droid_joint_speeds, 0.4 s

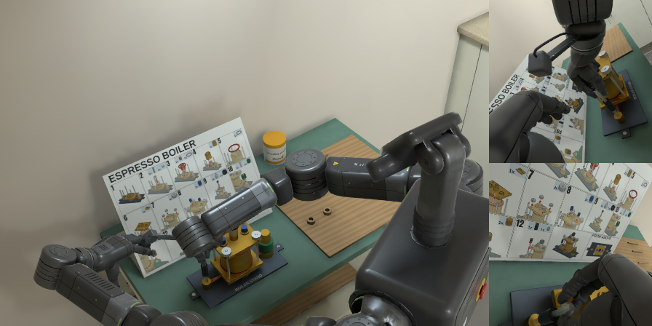R joints 81 -8 -89 61 50 -111 126, 527 32 132, 0 0 -100, 47 -88 0, 6, tips 12 35 124, 24 58 126, 5 55 125, -10 43 56, -22 42 51. L joints 78 22 -45 31 104 -98 -88, 596 195 208, -3 -28 -96, 10 95 -28, 96, tips 15 12 123, 21 -106 124, 4 -106 125, -13 -107 122, -28 -104 102. Torso joints 291. Base. Camera -147 727 1281, 45 -60 -66, -83 -56 -6

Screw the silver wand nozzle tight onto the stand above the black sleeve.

[0.13, 0.48, -0.23, 0.85, -0.10, 0.63, -0.79, 0.87, -0.001, -0.009, 0.001, 0.001, 0.012, 0.001, -0.001, 0.011, 0.001, 0.000, 0.000, 0.000, 0.000, 0.000, 0.000, 0.00, 0.01, 0.00, 0.03, 0.00, 0.00, 0.02, 0.00, 0.000, 0.000, 0.000, 0.000, 0.000, 0.000, 0.000, 0.000, 0.000, 0.000, 0.000, 0.000, 0.000, 0.000, 0.000, -0.001, 0.000, 0.000, 0.000]
